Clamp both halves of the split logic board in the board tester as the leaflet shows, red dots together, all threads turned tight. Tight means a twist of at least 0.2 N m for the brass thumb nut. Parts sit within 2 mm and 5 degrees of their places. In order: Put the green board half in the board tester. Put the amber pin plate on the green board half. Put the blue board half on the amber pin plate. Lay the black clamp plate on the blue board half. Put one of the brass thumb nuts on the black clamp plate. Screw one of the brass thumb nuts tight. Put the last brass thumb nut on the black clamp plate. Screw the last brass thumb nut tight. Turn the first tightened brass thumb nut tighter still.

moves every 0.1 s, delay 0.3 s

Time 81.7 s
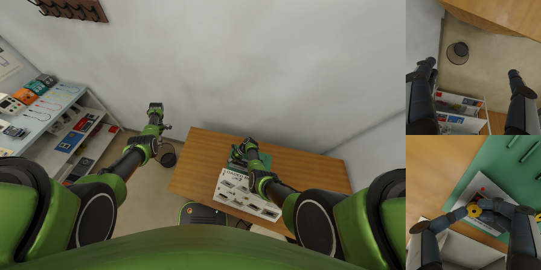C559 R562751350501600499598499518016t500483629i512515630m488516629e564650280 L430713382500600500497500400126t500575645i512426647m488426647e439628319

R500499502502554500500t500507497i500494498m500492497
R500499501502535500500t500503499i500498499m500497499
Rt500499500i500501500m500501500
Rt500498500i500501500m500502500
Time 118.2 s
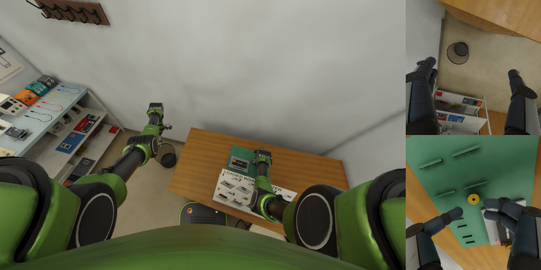C559 R604752352500600500450500414033t500474629i512524631m488524631e565653267 L430714382500600500497500400126t500575645i512426647m488426647e439628319

R499520499
R499518500
R499514499
R500511499
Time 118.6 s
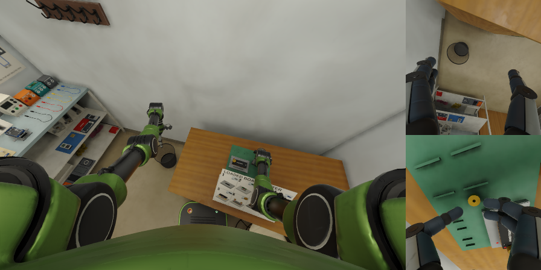C559 R603756352500600500450500413033t500474629i512524631m488524631e567652271 L430714382500600500497500400126t500575645i512426647m488426647e439628319

R500509499
R500505499
hold
hold
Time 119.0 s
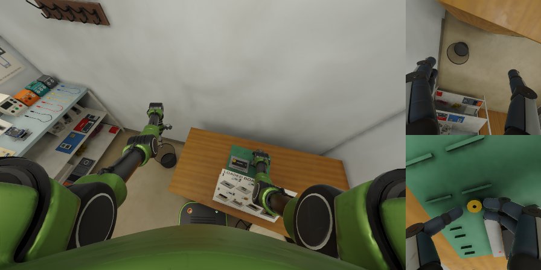C559 R603761352500600500450500413033t500474629i512524631m488524631e568651275 L430714382500600500497500400126t500575645i512426647m488426647e439628318

hold
Rt500505500i500494500m500495500
hold
Rt500505500m500495500
Rt500505500i500494499m500495500
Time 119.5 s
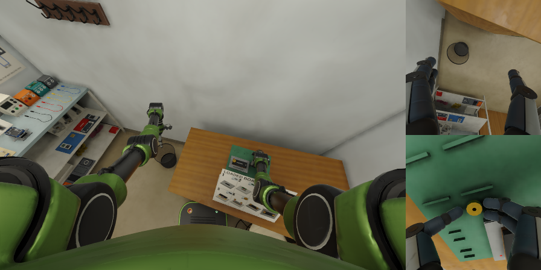C559 R603762352500600500450500413031t500475629i512523631m488523631e569651276 L430714382500600500497500400126t500575645i512426647m488426647e439628318

Rt500505500i500494499m500495500
Rt500500501i500499500m500495500
Rt500499500m500495500
Rt500503498i500497498m500499499
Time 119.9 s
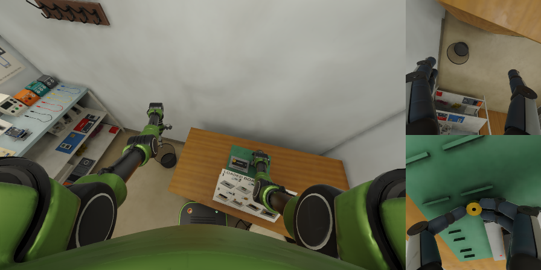C559 R603762352500600500450500413019t500481630i512517631m488517631e569651276 L430714382500600500497500400126t500575645i512426647m488426647e439628318

Rt500507496i500495498m500498498
Rt500508496i500495498m500498498
Rm500497498
Rt500505498i500494497m500496498
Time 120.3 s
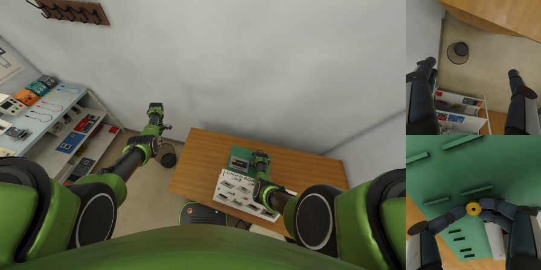C559 R603762352500600500450500413018t500481629i512517631m488515631e569651276 L430714382500600500497500400126t500575645i512426647m488426647e439628318

hold
hold
R500493499
R500485499
R500476499
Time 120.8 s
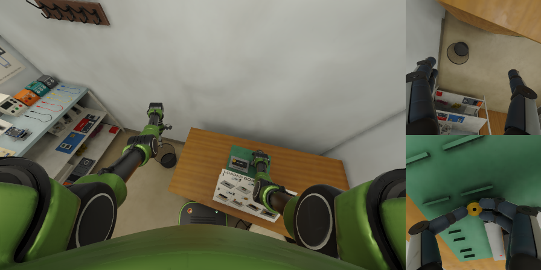C559 R603762352500600500450500413017t500483629i512517631m488516631e569651276 L430714382500600500497500400126t500575645i512426647m488426647e439628318

R499469499500501500500
R495467497500504500500
R489468494499509500500
R478476489498520500500i500493497
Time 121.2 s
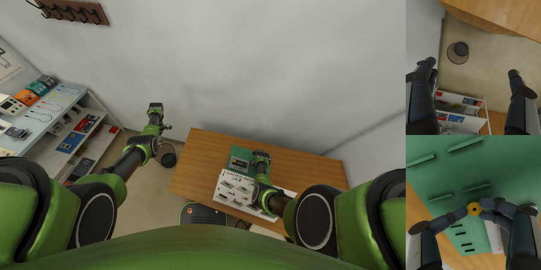C559 R603756352500600500450500413017t500483629i512517631m488516631e566652270 L430714382500600500497500400126t500575645i512426647m488426647e439628318

R468485484498530500500t500506497i500492496m500495497
R461495481498536501500t500507497m500494497
R460502481498538501500
R468508485498530501500
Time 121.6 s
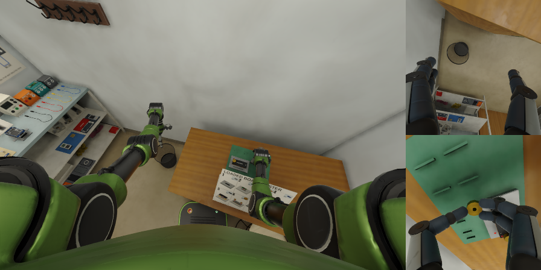C559 R597747349499600498434498424017t500483629i512517631m488516630e561654262 L430714382500600500497500400126t500575645i512426647m488426647e439628319

R480512490499520500500
R491511495499510500500
Rt500504499i500493496m500496498
R499502499
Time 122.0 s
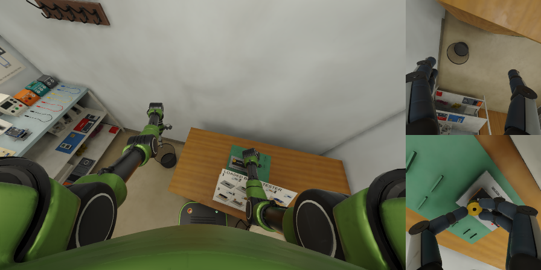C559 R586749344498600497412497453017t500483628i512517631m488515630e559655260 L430714382500600500497500400126t500575645i512426647m488426647e439628319

hold
hold
hold
hold
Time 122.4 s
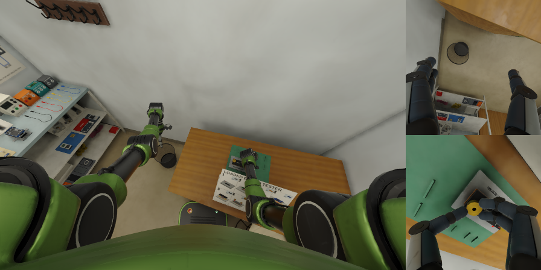C559 R585751343498600496410496457017t500482629i512517631m488515630e559654262 L430714382500600500497500400126t500575645i512426647m488426647e439628318

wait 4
R500501499501500499500t500506497
R500503498t500507497i500492496
R500505498501500499500m500495498
R500505498
R500504499
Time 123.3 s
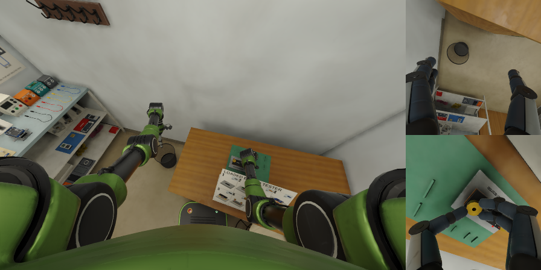C559 R585751344498600497410497457017t500482629i512517631m488515630e559654262 L430714382500600500497500400126t500575645i512426647m488426647e439628318

R500504500500502499500
R500503500500515500500
R501503499500530500500t500507497i500491495m500494497
R501501499500548500500t500506497m500495497
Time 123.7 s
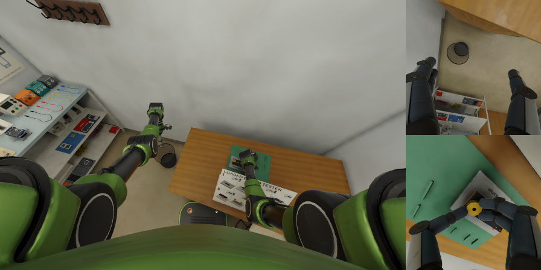C559 R585753343499600497410498457017t500483629i512517631m488515630e559654262 L430714382500600500497500400126t500575645i512426647m488426647e439628319

R501500498500559500500t500508496m500494497
R501500498500566500500t500509496i500490495m500494497
R501500497499569500500t500510495i500490495m500493497
R501500497499570500500
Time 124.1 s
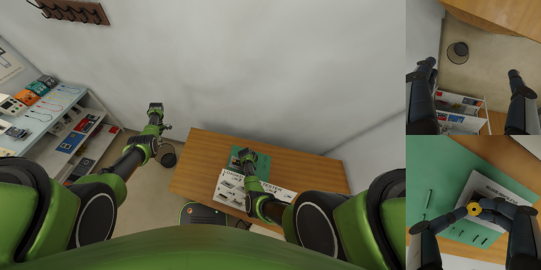C559 R585754343498600498400498493017t500482629i512517631m488515630e560653271 L430714382500600500497500400126t500575645i512426647m488426647e439628319

R501500497499570500500
R500500497499569500500
R499499496499569501500
R499499496499570501500
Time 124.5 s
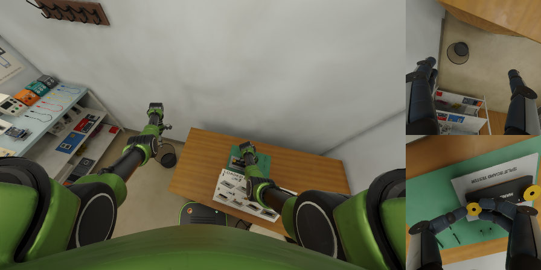C559 R585754343497600501426497567017t500482629i512517630m488515630e563648285 L430714382500600500497500400126t500575645i512426647m488426647e439628319

R498499497499570502500
R498499497499570501500
R498499497499569501500
R497499498499569501500
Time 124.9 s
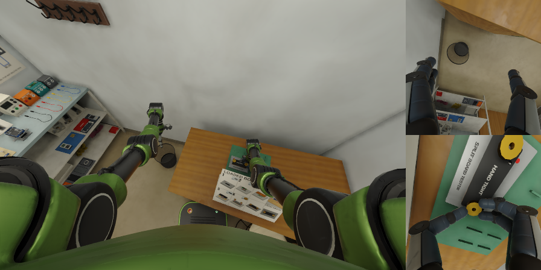C559 R585754342498600503498497600017t500482629i512517631m488515630e569644292 L430714382500600500497500400126t500575645i512426647m488426647e439628318

R497499499500569502500
R497500499500569502500
R497500500501569501500
R497500500501569501500
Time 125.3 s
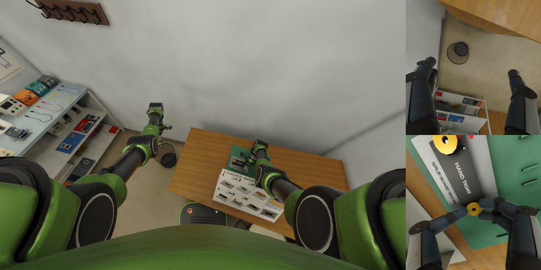C559 R584754342501600503572497570017t500482629i512517631m488515630e572646286 L430714382500600500497500400126t500575645i512426647m488426647e439628318

R497500501501569501500
R498500501501569501500
R498499501501568501500
R499499501501561500500
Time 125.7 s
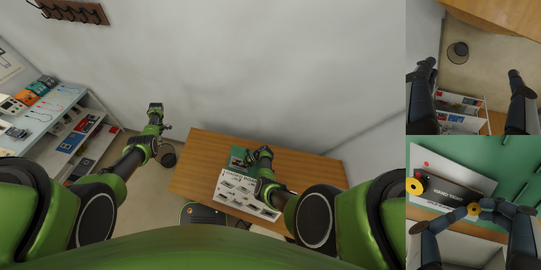C559 R584754342502600502600498495017t500482629i512517631m488515630e568652272 L430714382500600500497500400126t500575645i512426647m488426647e439628319

R499499501501551500500t500507497i500492496m500494497
R499500501501532500500t500502499i500497499m500498499
R499500500501516500500t500499500i500501500m500501500
Rt500498500i500502500m500502500
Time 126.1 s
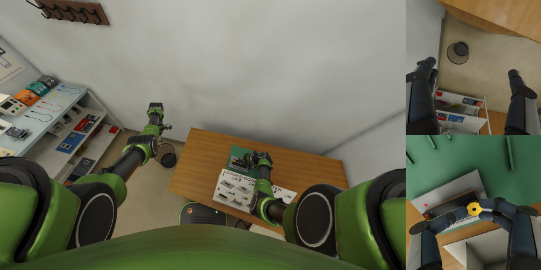C559 R584754343503600500568498427017t500483629i512518631m488515630e562654261 L430714382500600500497500400126t500575645i512426647m488426647e439628319

Rt500496500i500503500m500503500
Rt500495500i500504500m500505500
Rt500497500m500504500
Rt500498500m500503500
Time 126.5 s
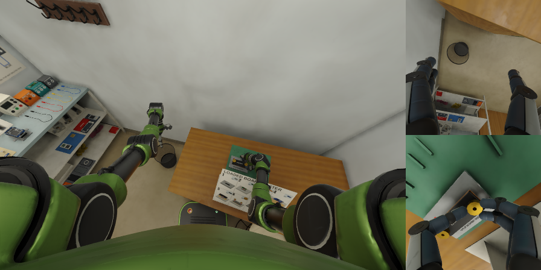C559 R583754343502600500551499414020t500481629i512520631m488517630e561655259 L430714382500600500497500400126t500575645i512426647m488426647e439628319

Rm500502500
R501497500501499501500i500500499
R501494500501496503500
R500492499500483503500
R500492498500469502500
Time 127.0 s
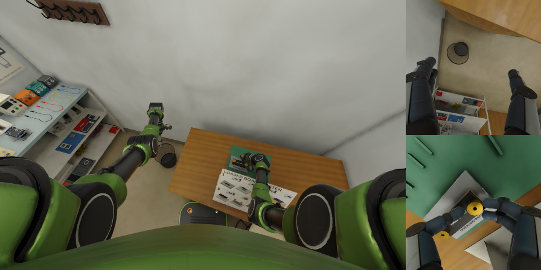C559 R583754343503600500552499414029t500477629i512523631m488522631e561655259 L430714382500600500497500400126t500575645i512426647m488426647e439628319

R500494498500452500500
R500496498500441500500
R501497498500434500500
R501498498499432500500
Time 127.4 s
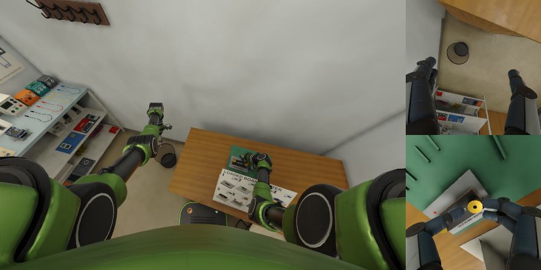C559 R584752343500600501570500428029t500477629i512523630m488522631e564654262 L430714382500600500497500400126t500575645i512426647m488426647e439628319

R501498497499431500500
R501498498499431500500
R501499498499431500500
R501499498499432500500
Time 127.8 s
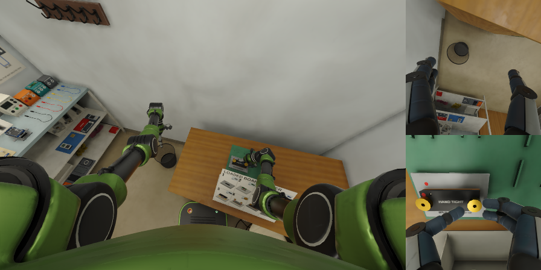C559 R584751342501600501600499497029t500477629i512523630m488522631e569651275 L430714382500600500497500400126t500575645i512426647m488426647e439628318

R501499498499432500500
R501498499499431499500
R501498499499431499500
R501498500499431499500
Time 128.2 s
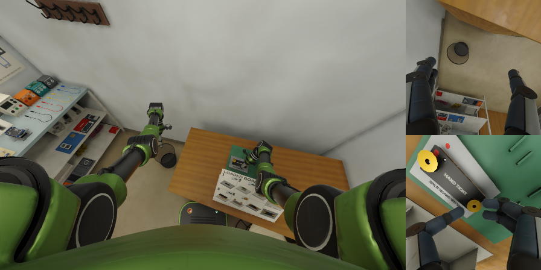C559 R584751342500600502571499570029t500477629i512523630m488522631e571646288 L430714382500600500497500400126t500575645i512426647m488426647e439628318

R501499499499431499500
R501499500500431499500
R500499500501432499500
R500499501501432499500
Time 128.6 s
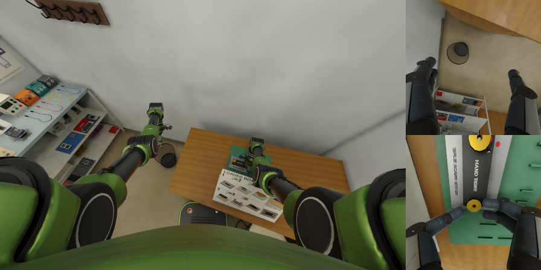C559 R585751342499600501498499600029t500477629i512523630m488522631e567645290 L430714382500600500497500400126t500575645i512426647m488426647e439628318

R499499500501432499500
R499499500501431499500
R499500500501431499500
R499500501501433499500
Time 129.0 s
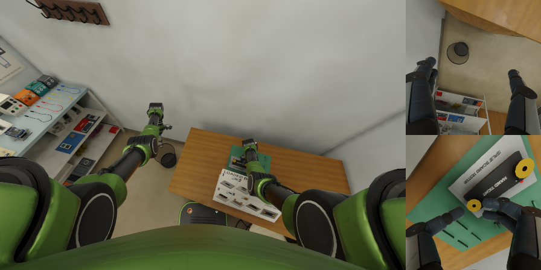C559 R585751343499600500426499567029t500477629i512523630m488522631e561650279 L430714382500600500497500400126t500575645i512426647m488426647e439628318

R499501500501440499500
R499502500502450499500
R500502500502467500500
R500501500
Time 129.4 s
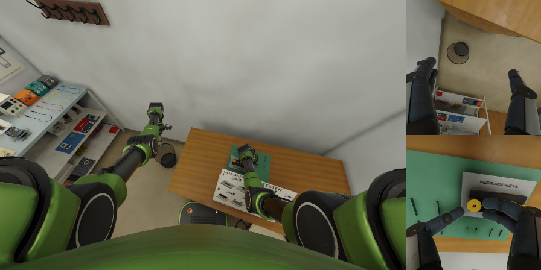C559 R585751343499600499400499493029t500477629i512523630m488522631e559654265 L430714382500600500497500400126t500575645i512426647m488426647e439628318

hold
hold
hold
R499501498
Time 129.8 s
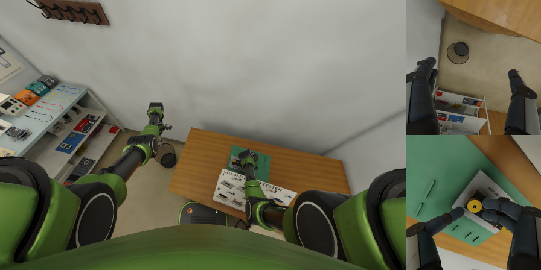C559 R585752344500600500410500457029t500477629i512523630m488522631e559655260 L430714382500600500497500400126t500575645i512426647m488426647e439628319

R499503497t500502500i500497500m500498500
R499504497t500502499i500499499m500498499
R500503498t500503500i500497500m500497500
R500502499t500504500i500496500m500495500
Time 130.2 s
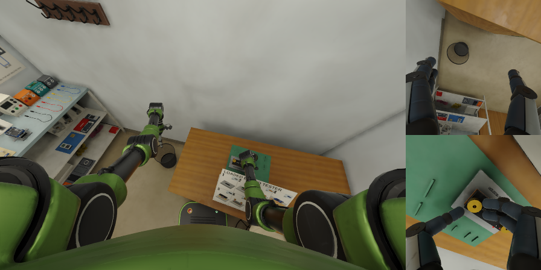C559 R585752343500600500410500457028t500477629i512522630m488522631e559655260 L430714382500600500497500400126t500575645i512426647m488426647e439628319

Rt500504501i500496501
Rt500504500i500496500m500495500
Rt500499500i500495500m500495500
Ri500495500m500500501
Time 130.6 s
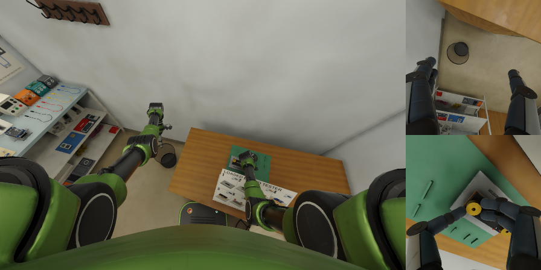C559 R584753343500600500410500457020t500481629i512518630m488517630e559655260 L430714382500600500497500400126t500575645i512426647m488426647e439628319

Rt500503499i500499500m500499499
Rt500508497i500497498m500496498
Rt500512494i500495496m500493496
Rt500508496i500495497m500494497
R500500499500503500500
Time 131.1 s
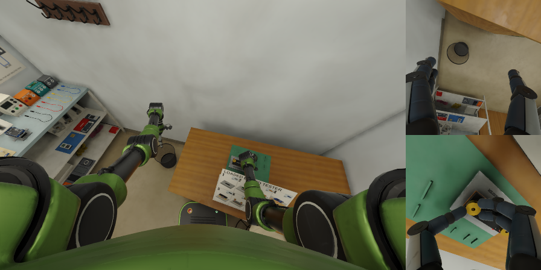C559 R585753343500600501410500457016t500483629i512516631m488516631e559655260 L430714382500600500497500400126t500575645i512426647m488426647e439628319

R500500499500515500500t500506498i500493496m500492496
R500500499500530500500t500503500i500495497m500494497
R500500499499548500500t500500502i500497498m500496498
R500501499499560500500
R500501498499567500500
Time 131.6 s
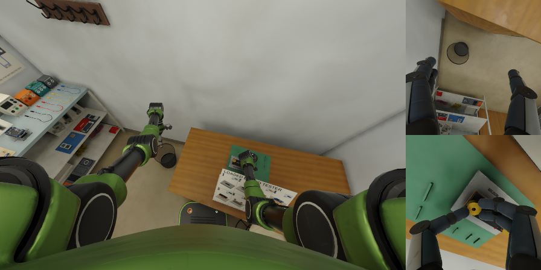C559 R585753343500600501405500470014t500485627i512516631m488516631e559654263 L430714382500600500497500400126t500575645i512426647m488426647e439628319

R500501498500569500500
R500501498499569501500
R500501497499569501500
R500501497499569501500
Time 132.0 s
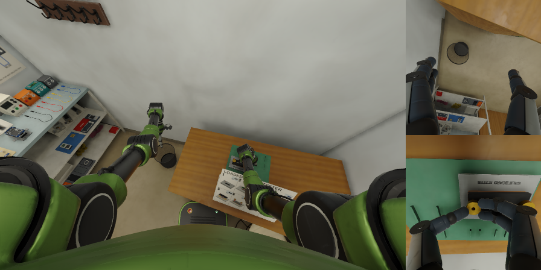C559 R585753343500600501409500542014t500484628i512516630m488515631e560651277 L430714382500600500497500400126t500575645i512426647m488426647e439628319

R499501497499569501500
R499501497500570501500
R498501498500570501500
R498501498500570501500
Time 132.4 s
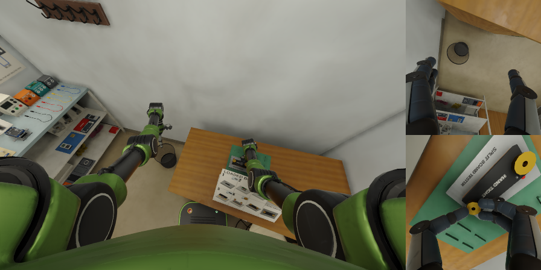C559 R585753343501600501468499595014t500484628i512516630m488515631e565645291 L430714382500600500497500400126t500575645i512426647m488426647e439628319

R498501498500569502500
R498501498500569502500
R498501499501570501500
R498501499501570501500
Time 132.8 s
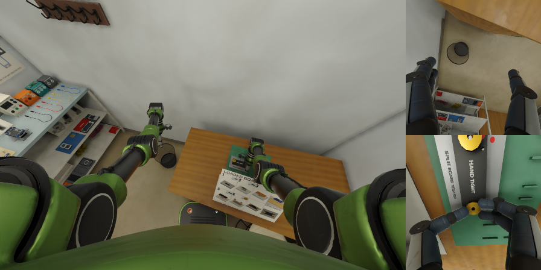C559 R584753343501600500547499588015t500484628i512516630m488515631e571643294 L430714382500600500497500400126t500575645i512426647m488426647e439628319

R498501500501570500500
R498501500501570501500
R498501500501570501500
R498501500501570501500
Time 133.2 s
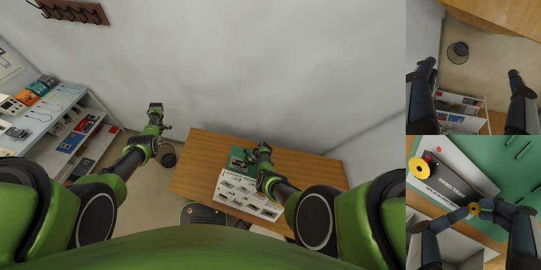C559 R584753343501600500597499526015t500484628i512516631m488515631e572648282 L430714382500600500497500400126t500575645i512426647m488426647e439628319

R499501501501568500500
R499501501501562500500t500500501i500495498
R499501500501551500500i500497498m500497498
R499501500501533500500t500500501i500499499m500499499
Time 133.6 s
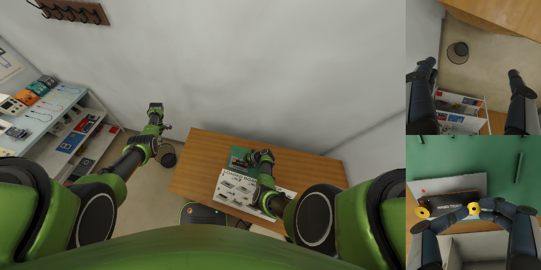C559 R584753343500600499585500447015t500485628i512517631m488516631e566653267 L430714382500600500497500400126t500575645i512426647m488426647e439628319

R499501500501517500500t500499500i500501500m500501500
Rt500497500i500502500m500502500
Rt500496500i500503500m500503500
Rt500495500i500504500m500505500
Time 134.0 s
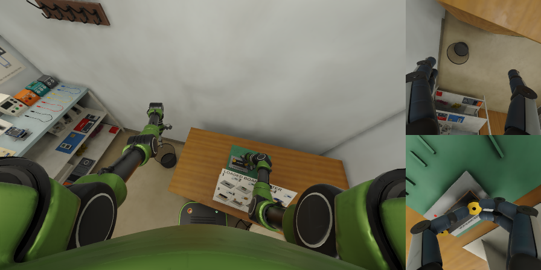C559 R584753343500600500552500415015t500485628i512518631m488517631e562655260 L430714382500600500497500400126t500575645i512426647m488426647e439627319

Rt500495501i500505500m500505500
Rt500496501i500503500
Ri500501500
hold
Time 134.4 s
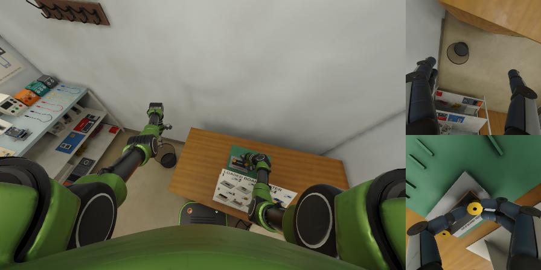C559 R584753343500600500551500414025t500479629i512522631m488521631e562655259 L430714382500600500497500400126t500575645i512426647m488426647e439628318

Rt500499500
R500497499500499500500
R500495499500495500500
R500493499500483500500
R500493499500469500500
R500494499500452499500
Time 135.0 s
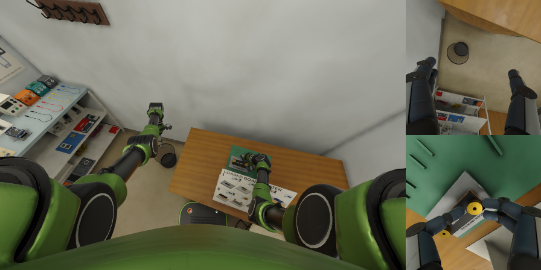C559 R584753343500600500552500414029t500477629i512523631m488523631e562655259 L430714382500600500497500400126t500575645i512426647m488426647e439628319

R500496498500441500500
R500497499500434500500
R500498499500432501500
R500499499499431500500
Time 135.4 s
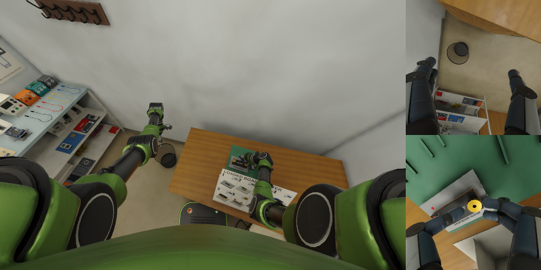C559 R584751343501600500580499441029t500477629i512523631m488523631e565654265 L430714382500600500497500400126t500575645i512426647m488426647e439628319

R500499498499431500500
R500498498499431500500
R500498498499432500500
R500498498499432500500
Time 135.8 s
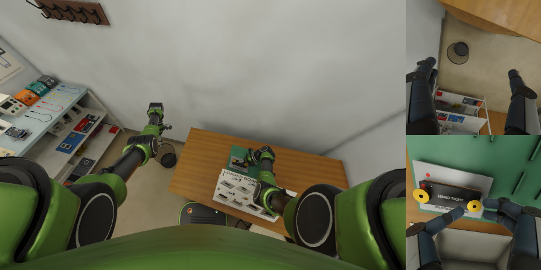C559 R584751343501600501599499516029t500477629i512523631m488523631e570649279 L430714382500600500497500400126t500575645i512426647m488426647e439628318

R500499498499432499500
R500499498499431499500
R500499499499431499500
R500498499499431499500
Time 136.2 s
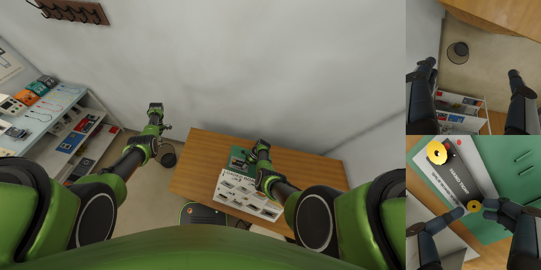C559 R584751342500600502556499583029t500477629i512523631m488523631e570645289 L430714382500600500497500400126t500575645i512426647m488426647e439628318

R500499499499432499500
R500499499500432499500
R500499499500432499500
R500499500501431499500
